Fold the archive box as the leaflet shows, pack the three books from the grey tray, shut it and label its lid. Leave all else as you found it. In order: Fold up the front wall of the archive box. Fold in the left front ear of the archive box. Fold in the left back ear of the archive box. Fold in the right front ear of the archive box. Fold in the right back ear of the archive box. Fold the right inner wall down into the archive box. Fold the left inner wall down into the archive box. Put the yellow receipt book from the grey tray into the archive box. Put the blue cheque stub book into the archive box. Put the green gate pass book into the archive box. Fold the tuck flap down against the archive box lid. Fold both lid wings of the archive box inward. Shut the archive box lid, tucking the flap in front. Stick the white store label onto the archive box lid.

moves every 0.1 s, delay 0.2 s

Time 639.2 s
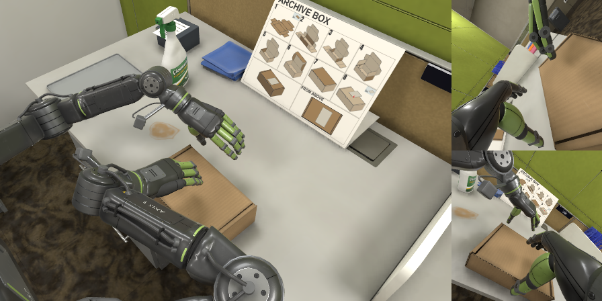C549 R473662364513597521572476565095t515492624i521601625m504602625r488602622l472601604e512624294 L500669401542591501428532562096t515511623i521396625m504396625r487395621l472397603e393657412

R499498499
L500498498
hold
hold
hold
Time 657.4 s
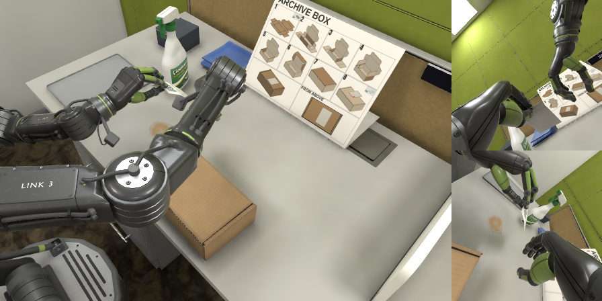C549 R495655420516598513451496587031t515524625i521570625m504570625r488569622l473572609e471609325 L463647431566547558464588469000t515457623i521448625m505447625r488454620l473450610e353673417

B483453502
Lt503484494 B481447502
B480444502
B479443502
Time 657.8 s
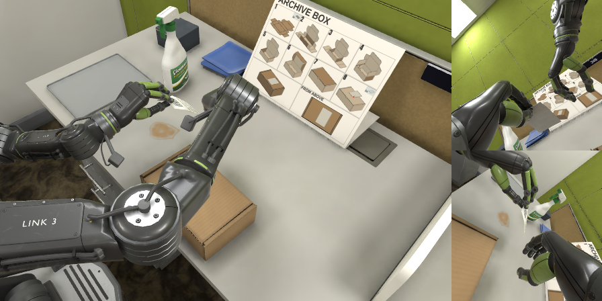C549 R501655404516598514451496587031t515524625i521570625m504570625r488569622l473572609e478609309 L469646414566547558465588469000t515457623i521448625m505447625r488454620l473450610e359673401

B479443502
B480445502
B482450502
B484456501
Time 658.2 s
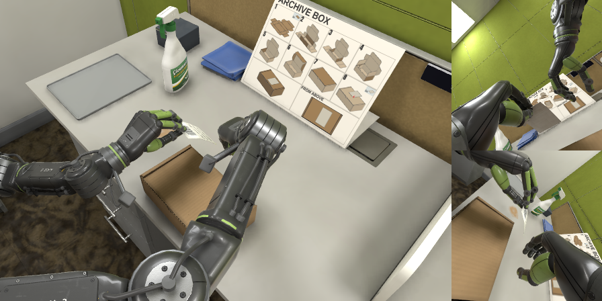C549 R511655379515598514450495587031t515524625i521570625m504570625r488569622l473572609e488609285 L479647390566547559465588469000t515457624i521448626m505447625r488454620l473450610e369673376

B487464501
B491473501
B494483501
hold
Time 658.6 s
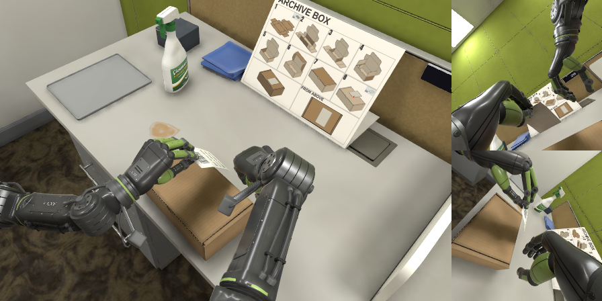C549 R518655360515598514450495586031t515524625i521570625m504570625r488569622l473572609e496609266 L487646371565547559465588469000t515457624i521448626m505447625r488454620l473450610e376673357

hold
hold
hold
hold
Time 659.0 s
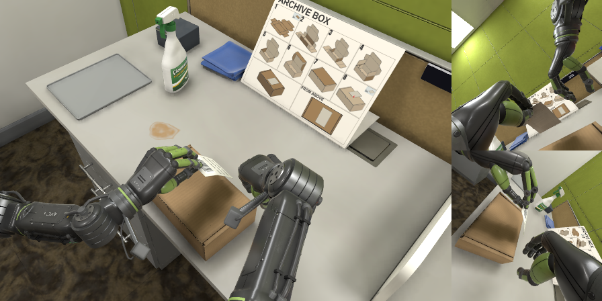C549 R520655357515598514450496586031t515524625i521570625m504570625r488569622l473572609e498609263 L488647367565547559465588468000t515457624i521448626m505447625r488454620l473450610e378673353

hold
hold
hold
hold
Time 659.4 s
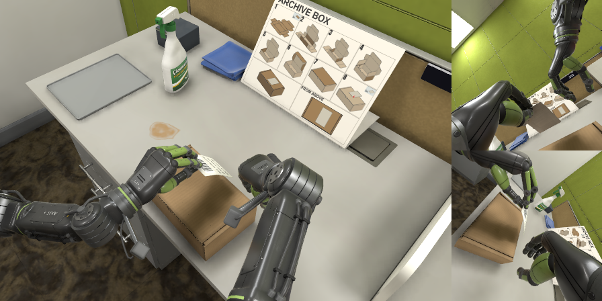C549 R520655357515598514450495586031t515524625i521570625m504570625r488569622l473572609e498609262 L488646367565547559465588469000t515457624i521448626m505447625r488454620l473450610e378673352

hold
R492500506 L497509498499501499500i499513494m500506497
R486501513 L496518496498501498500
R483502516 L494521495498501498500
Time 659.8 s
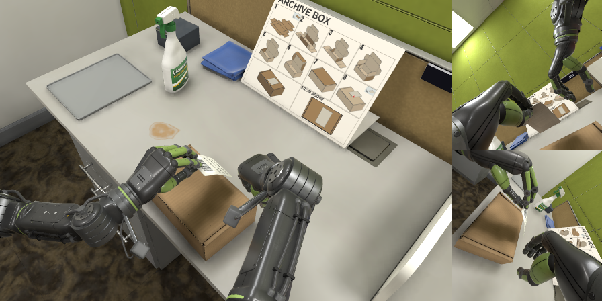C549 R520655357515598514450496586031t515524625i521570625m504570625r488569622l473572609e498609262 L488647367565547559465588468000t515457624i521448626m505447625r488454620l473450610e378673353

R484502515 L494518495
R484502515 L494517495
R485501515 L493516495
R484501515 L492516494
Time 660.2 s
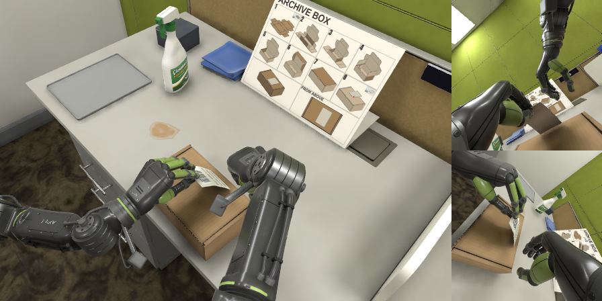C549 R514656363515598514449496586031t515524625i521570625m504570625r488569622l473572609e497609266 L486655365567547557466588467000t515458624i520448625m504447625r488454620l473450610e374675351

R484502515 L492517494
R484502515e497498513 L492517494
R486501514 L493516495
R491499509 L496509497
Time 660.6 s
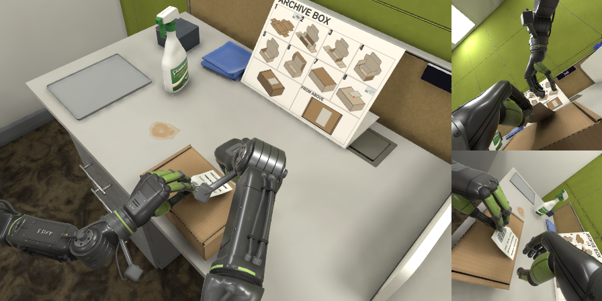C549 R507657370515598514450496586031t515524625i521570625m504570625r488569622l473572609e496610271 L484663363567547557466588467000t515458624i520448625m504447625r488454620l473450610e370677349

hold
hold
hold
R492505503 L498500499
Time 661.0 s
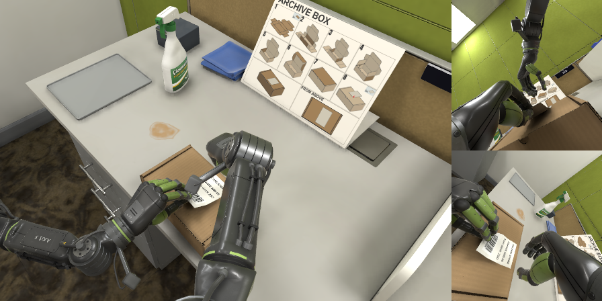C549 R504658374515598514450496586031t515524625i521570625m504570625r488569622l473572609e495609274 L482667361567547557466588467000t515458624i520448625m504447624r487453620l473450610e368678348

R486512505 L498499498
R483515506 L498499498
R485514506 L498499497
R490514503
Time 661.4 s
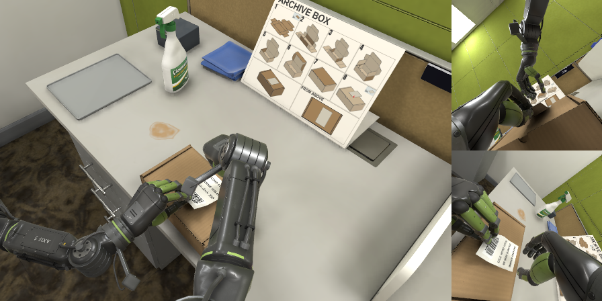C549 R501661375515598514450495586031t515524625i521570625m504570625r488569622l473572609e495611275 L482668361567547557466588467000t515458624i520448625m504447624r487453620l473450610e368678348

R495516500
R498516499 Lt503484494r501502499
R498514499
R498508499
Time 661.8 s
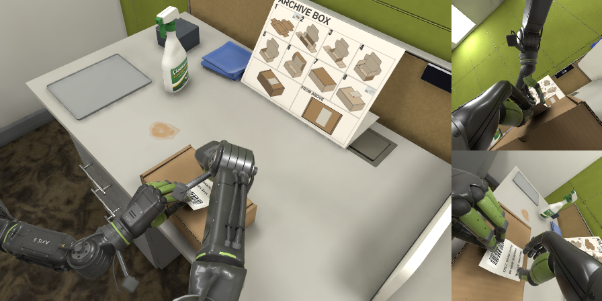C549 R497668376515598514450496586031t515524625i521570625m504570625r488569622l473572609e494614276 L482668360567547557466588467000t515458624i520448625m504447624r487453620l473450610e367678348

Lr500499500
hold
Rt501500500
Lt502488495i500510496m500504498
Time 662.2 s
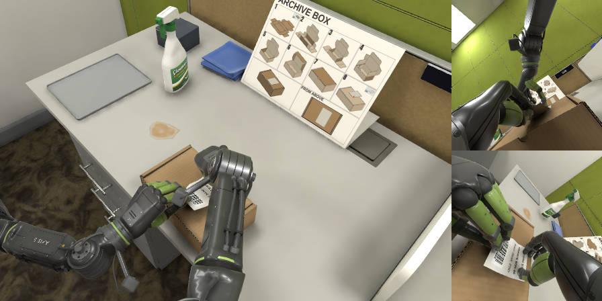C549 R497671376515598514450495586030t514524624i521570625m504570625r488569622l473572609e494616276 L482668360567547557466588467000t515458624i520448625m504447624r488453620l473450610e368678348

Lt501496499i500503499m500501500
Rt502500500 Lt500501500i500499500m500499500r500499500l500499500
Lt500503500i500497500m500497500r500497500l500496500
Lt500505500i499495500m500495500r500495500l500495500
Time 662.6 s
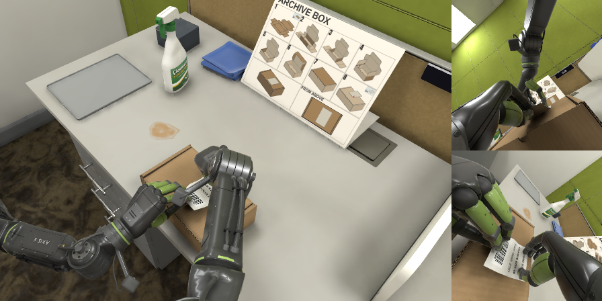C549 R497671376515598514450496586031t514524624i521570625m504570625r488569622l473572609e493616276 L482668360567547557466588467000t515458624i520448625m504447625r488453620l473450610e368678348

Lm500496500l500495500
Li500497500m500499500
hold
Rt503501500 Lt500506500i500494500m500496500r500491501l500493500
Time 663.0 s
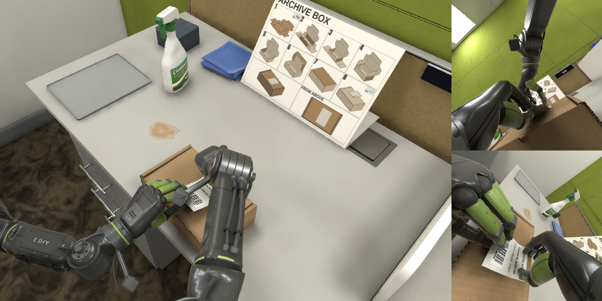C549 R497671376515598514450496586031t514524624i521569625m504570625r488569622l473572609e493616276 L482668360567547557466588467006t515463624i519443625m504442625r488448620l473445609e368678348

Lt500508499i501494500m500494500l500494500
Rt503501501 Lt500508499r500491501l500494500
Lt500506500m500497501r500495501l500494500
L498498499t500509500i501494500m500494501r500492500l500492500
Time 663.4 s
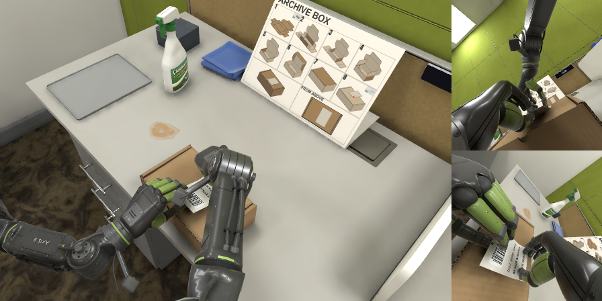C549 R497671376515598514450496586031t514524624i521569625m504570625r488569622l473572609e493616276 L482668360567547557466588467016t515469624i520438625m504439625r488441621l473439610e368678348

Ll500493500
Rt503501500 Lt500506500m500496500
Lt500503500
L497499498t500501500
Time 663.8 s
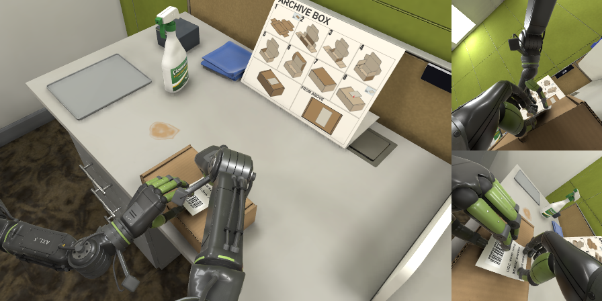C549 R497671376516598514450496586030t515524625i521569625m504570625r488569622l473572609e493616276 L482668360567547557466588467031t515478624i521432625m504432626r488432621l473430610e368678348

L491499493
L485498489t499500500e490503498
L480495490t499499500e486504499
Rt501499500 L477492495t500497500e484504501
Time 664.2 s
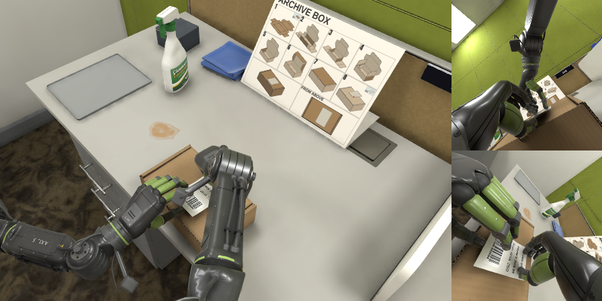C549 R497671376515598514450496586029t516525624i521569625m504570625r488569622l473572609e493616276 L481668359567547557466588467033t516479624i521431625m504431625r488431621l473429610e367678347

R499505500500500500500 L475488500
L473486505
Rt501499501 L470482511
Rt500499501 L468479515
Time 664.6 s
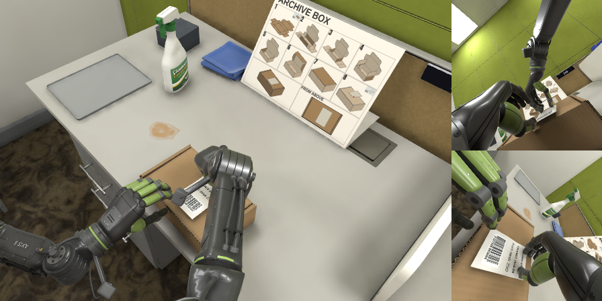C549 R497671376516598514450496586029t516525624i521569625m504570625r488569622l473572609e493616276 L471664356567547557466588467031t515477624i521431625m504431625r488431621l473429610e359680348

L468478516
R499504498e501499498 L470479516e477496515
R494498494t500499500e503494492 L481487510e487497511
R489492489t501498500 L494495503e496499504
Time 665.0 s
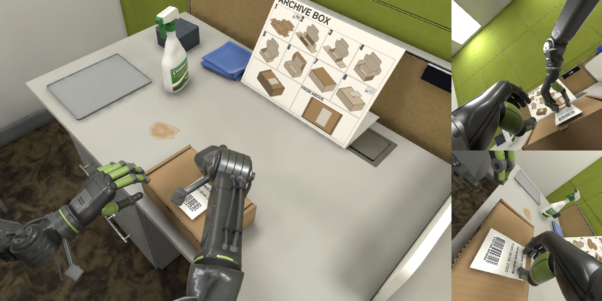C549 R496671376516598514450496586030t516525625i521569625m504570625r488569622l473572609e493616276 L457656361567547557466588467031t515476624i521431625m504431625r488431621l473429610e348680352

R486492486
R485497486t499500500 L499498498
R487506489t499501500
R490510492
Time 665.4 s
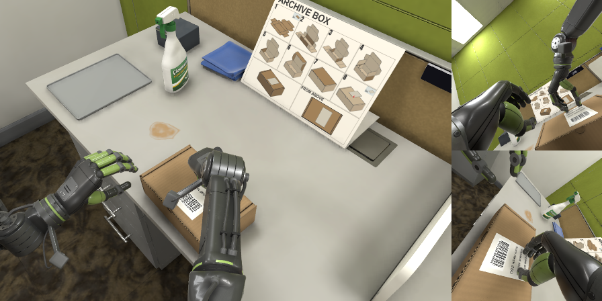C549 R493669372516598514450496586031t516524625i521569625m504570625r488569622l473572609e495613272 L453653364567547557466588467031t515476624i521431625m504431625r488431621l473429610e344679355

R489502492t501500500
R487492489
R487491489t502500500
R488497489
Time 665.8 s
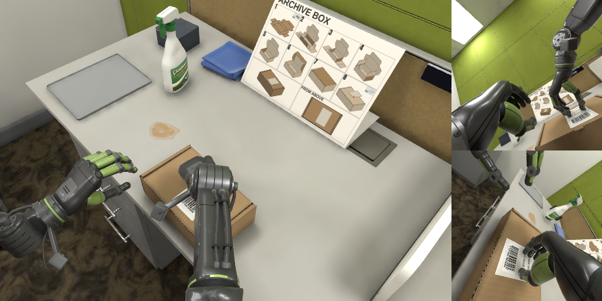C549 R488671368516598514450496586030t513524624i521569625m504570625r488569622l473572609e496613267 L452653364567547557466588467031t515476624i521431625m504431625r488431621l473429610e344679355

R490507491 L499499500
R492512494
R495509497
R498506498
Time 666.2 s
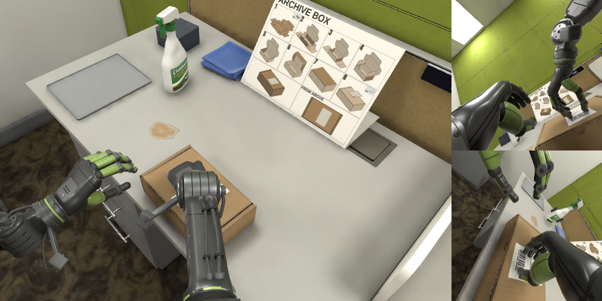C549 R483670363516598514450496586030t515525624i521569625m504570625r488569622l473572609e497612263 L452652364567547557466588467031t515476624i521431625m504431625r488431621l473429610e344679355

hold
hold
R500493498t503500500i501500500e501493499
R502480498t504498500i501501500m500501500r500502500l500501500
R510472497t501498500
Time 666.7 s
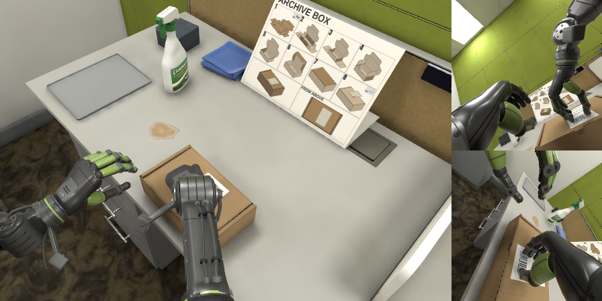C549 R482672363516598515450495586030t513525624i521569625m504570625r488569622l473572609e497613263 L452652364567547557466588467031t515476624i521431625m504431625r488431621l473429610e344679355

R517474493t500495500i500504500m500504500r500505500l500504500
R526478489t499496500
R533482487t499494500i500506500m500506500r500505500l499506500
R538484486r500504500
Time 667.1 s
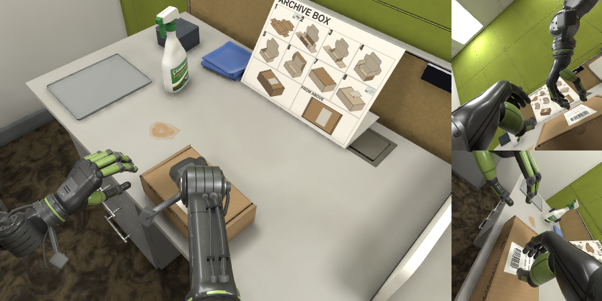C549 R486662361516598514450496586034t516522624i521571625m504571625r488572622l473574609e498608260 L453653364567547557466588467031t515476624i521431625m504431625r488431621l473429610e344679355

R542486484t500495500i500505500m500505500r500505500l500505500e501496491
R543486483t500495500i500505500m500505500r500505500l500504500
R543485483t500495500i500505500m500505500r500505500l500505500
R542485484t500495500i500505500m500505500r500505500l500505500
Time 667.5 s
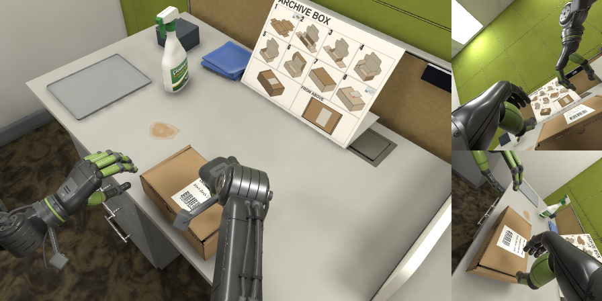C549 R503656355516598514450496586046t515516624i521577625m504578625r488578622l472580609e498607255 L453653364567547557466588467031t515476624i521431625m504431625r488431621l473429610e344680355

R539487485
R524492491
hold
hold
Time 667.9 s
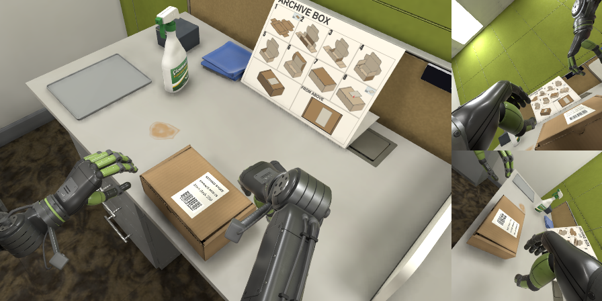C549 R523650348515598514450495586058t515510624i521583625m504584625r488584622l472587609e498606254 L453652364567547557466588467031t515476624i521431625m504431625r488431621l473429610e345680355

hold
hold
hold
hold
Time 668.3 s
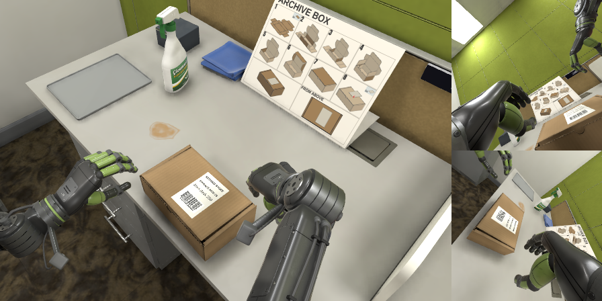C549 R525650347516598514450496586059t515510624i521584625m504584625r488585622l473587609e498606255 L453653364567547557466588467031t515476624i521431625m504431625r488431621l473429610e344680355

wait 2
L506510502495499506500t500503500i500496500m500496500r500496500l499495500
L514521504490499512500t500506500i500493500m500493500r500493500l499493500
L517525504489500514500t500507500i500493500m500493500r500492500l500493500e520498497
L516524504490500515500t500505500i500495500m500495500l500495500
L514523505490500514500t500504500i500496500m500496500r500496500l500496500
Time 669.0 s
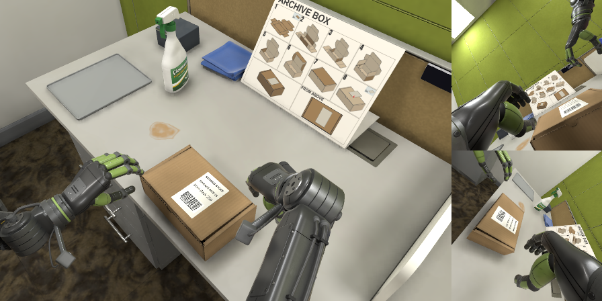C549 R524649347516598514450496586059t515510624i521584625m504584625r488585622l473587609e498606255 L456658365562557554459582460037t515479624i521427625m504427625r488427621l472424610e348680353

R498499501 L511522505490500513500i500498500m500498500r500498500l500498500
L507519505491500510500
L505516504494500507500t500498500r500501500l500501500
L503515503497500503500t500499500i500502500m500501500
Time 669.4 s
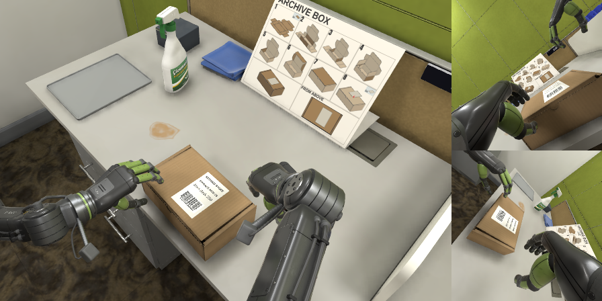C549 R525650347516598514450496586059t515510624i521584625m504584625r488585622l473587609e498606255 L462669367548577543443564449048t515485624i521421625m504421625r488421621l472419610e356679353

L501513502t500495500i500505500m500505500r500505500l500504500
L501507503m500501500
L503499504t500490500i500510500r500510500l500508500
L503497504t500497500i500505500r500504500l500509500
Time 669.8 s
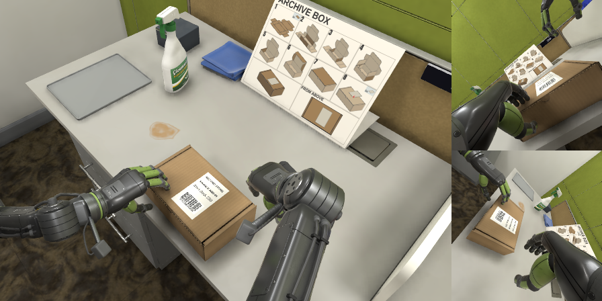C549 R525650347516598514450496586059t515510624i521584625m504584625r488585622l473587609e498606255 L464677368543582538439558445045t515483624i521423625m504422626r488423621l472420610e358679352

L502497502t500497500i500498500m500499500r500504500l500503500
L500498501t500497500r500503500l500503500
hold
Lt500501500i500502500m500501500r500499500l500500499
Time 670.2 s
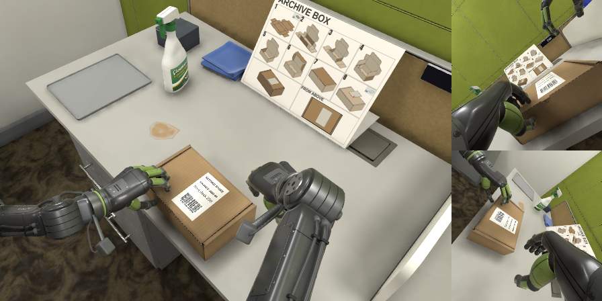C549 R525650347516598514450496586059t515510624i521584625m504584625r488585622l473587609e498606255 L465676369543582539439558445036t515477624i521429625m504423625r488430621l472429610e359679353

Lt500496499i500506499m500503499r500499500
Lr500496500l500495500
L498500499t500504500i499500500m500504500
L498501499t500512501i499493501m500498501r500492500l500492500
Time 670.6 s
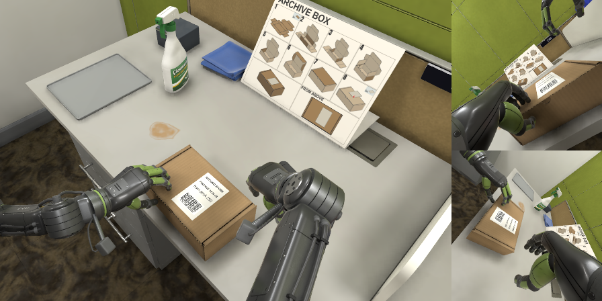C549 R524650347516598514450496586059t515510624i521584625m504584625r488585622l473587609e498606255 L466676369543582539439558445032t515474624i521429625m504424625r488431621l473429609e359679353

L497502499i500492501
L497502499t500506500i500494500
L498500499i500499500m500498500
L499498500e502498503
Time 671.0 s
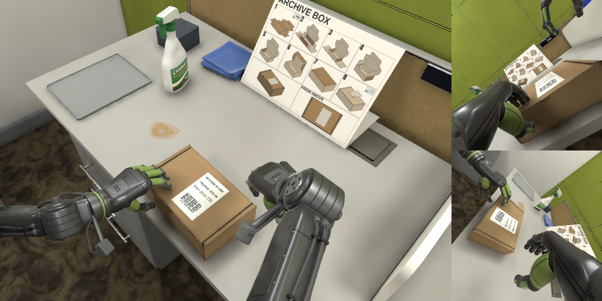C549 R525650347516598514450496586059t515510624i521584625m504584625r488585622l473587609e498606255 L465677369543582539439558445046t515484625i521422626m504423625r488423621l473421609e358679353

L499497500i500501500e503498504
L499497500m500501500
L499496500
L498494500500500500500t500502500i500498500m500499500r500498500l500498500
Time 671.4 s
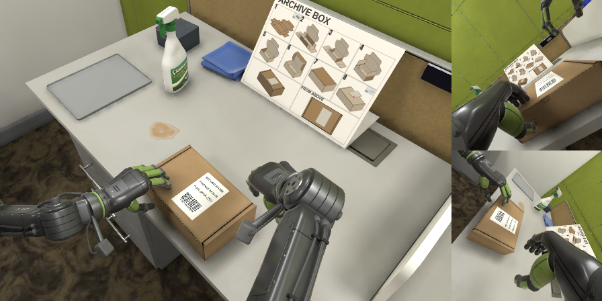C549 R525650347516598514450496586059t515510624i521584625m504584625r488585622l473587609e498606255 L465677368543582539439558445047t515484624i521422626m504422625r488422621l473420609e358679353

L493488501m500498500
L487482502t500503500i500497500m500497500r500497500l500497500
L481478505501500499500e492497514
L477478509502500498500t500503500i500497500m500497500r500497500l500497500e488496518
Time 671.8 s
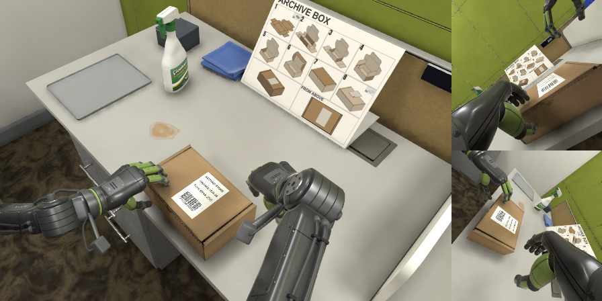C549 R525650347516598514450496586059t515510624i521584625m504584625r488585622l473587609e498606255 L463673369543582539439558445050t515485624i521421626m504421625r488421621l473418609e359679354

L475477512502500497500e484496516
L473477513502500497500t500504500i500497500m500497500r500496500l500498500e481496514
L472476514503500497500l500498500e480496514
L473478514503500498500t500502500e481495513
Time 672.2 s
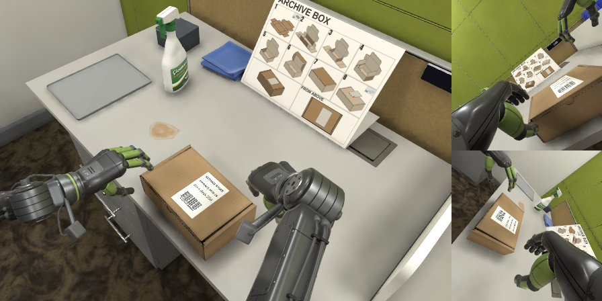C549 R524649347516598514450496586059t515510624i521584625m504584625r488585622l473587609e498606255 L453663373546579541441561447056t515488624i521418626m504418625r488417621l473415609e353677360

L483486508m500499500e489496508
Le497499503
L499499500
hold
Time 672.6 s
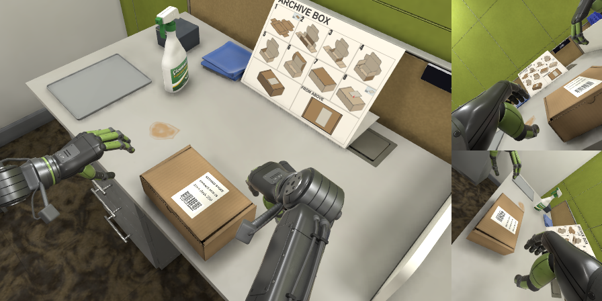C549 R524649348516598514450496586059t515510624i521584625m504584625r488585622l473587609e498606255 L445656377548577543443564449060t515491624i521416626m504416625r488415621l473413609e345675365

L501500499499499500500
L511504496495499504500
L523508493491500510500
L529510491489501512500e546494500
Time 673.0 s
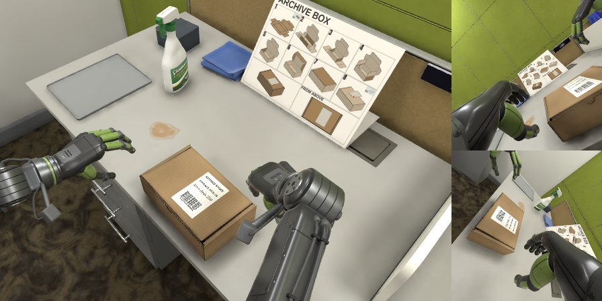C549 R524650347516598514450496586059t515510624i521584625m504584625r488585622l473587609e498606255 L446656377546578542442563447060t515491624i521416626m504416625r488415621l473413609e346676365

L529510491489500512500e545487508
L527510492489500512500e542486504
L526510493490500512500e538488496
L522511494491500510500
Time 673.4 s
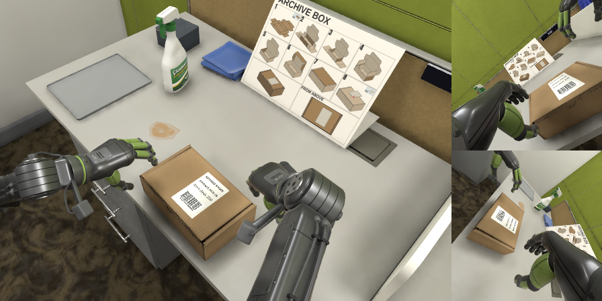C549 R525650347516598514450496586059t515510624i521584625m504584625r488585622l473587609e498606255 L458662373531591528433542439060t515491624i521416626m504416625r488415621l473413609e364673365

L517512496492500508500r500501500
L511514499494500506500
L507516500t500498500l500501500
R498498500 L503515500t500499500i500501500m500501500e496500506
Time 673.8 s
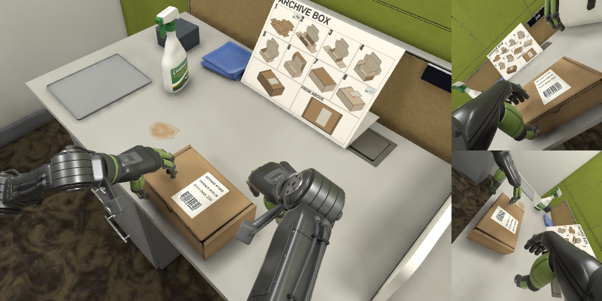C549 R525650347516598514450496586059t515510624i521584625m504584625r488585622l473587609e498606255 L467668370517597515428523435060t515491624i521416626m504416625r488415621l473413609e378669362

L500513500t500495500i500504500m500505500r500504500l500504500e494498513
L500507503500500500500t500496500l500504500e497497509
L501502503t500494500i500501500m500502500r500505500l500505500e501498503
L502500503t501488499i500505499m500503499r500505500l500504500
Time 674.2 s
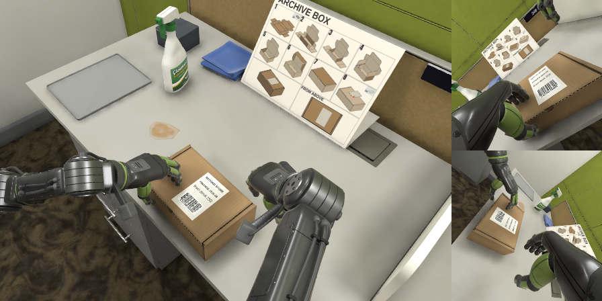C549 R524649347516598514450496586059t515510624i521584625m504584625r488585622l473587609e498606255 L469674370516598515428521434055t515488624i521418626m504418625r488418621l473416609e377669364

L502500503t501481497i500509499m500505499l500503500
Lt501479496i500511498m500505499r500503500l500503500
Lt501481496i500511499m500506500r500503500l500503500
Lt501489498m500505500r500506500l500506500
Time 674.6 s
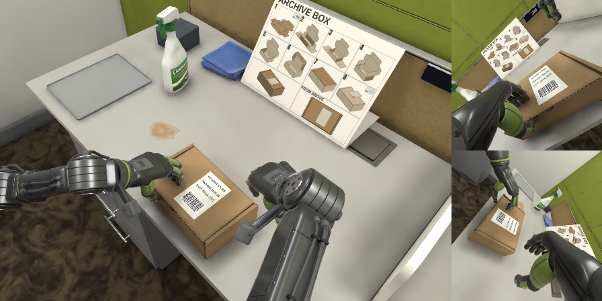C549 R524649347516598514450496586059t515510624i521584625m504584625r488585622l473587609e498606255 L470674371516598514428521434039t515477623i521423625m504423624r488423621l473421609e378668365

Lt500497500i500505500r500506500l500506500
Lt500500501i500504500r500506500l500506500
Lt500502501i500502500m500501501r500504500
Lt500503501r500503500l500503500
